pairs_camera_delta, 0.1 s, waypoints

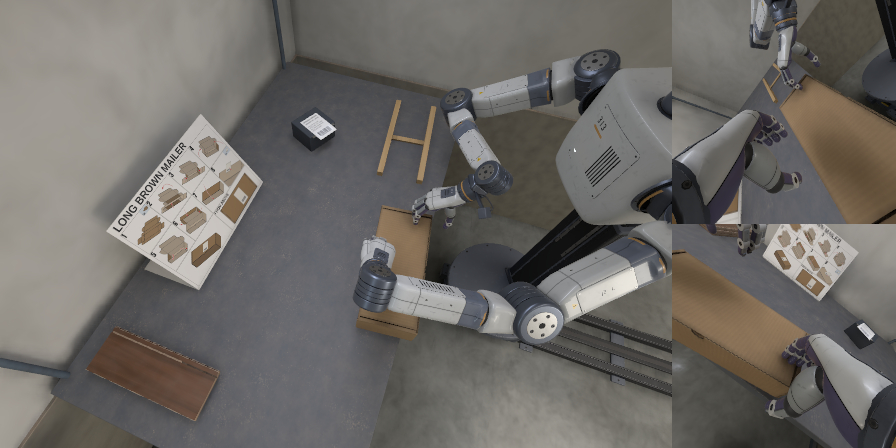R 281 -4 1030, -5 61 79, -98 -18 8, 70, tips 15 4 125, 21 90 125, 4 87 125, -12 91 122, -27 92 108. L 98 105 875, -15 35 93, -39 84 -38, 59, tips 16 -9 124, 21 -84 126, 4 -83 125, -13 -84 122, -27 -86 109. Base. Camera 982, 0 -50 -86

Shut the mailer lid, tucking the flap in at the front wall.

R: position x=-2 y=+1 z=+2 rotation rx=-0.2 ry=+0.5 rz=+0.0 grip=+4 thumb thumb_x=+0 thumb_y=+1 thumb_z=+0 index index_x=+0 index_y=-1 index_z=+0 middle middle_x=+0 middle_y=+9 middle_z=+1 ring ring_x=+0 ring_y=-1 ring_z=+0 little little_x=+0 little_y=-2 little_z=+1 | L: position x=+0 y=+2 z=-1 rotation rx=+0.0 ry=+0.2 rz=-0.4 grip=+1 thumb thumb_x=+0 thumb_y=+0 thumb_z=+0 index index_x=+1 index_y=-1 index_z=+0 middle middle_x=+0 middle_y=+0 middle_z=+0 ring ring_x=+0 ring_y=+0 ring_z=+0 little little_x=+0 little_y=+0 little_z=+0 | base forward=+0 left=+0 turn_left=+0.0
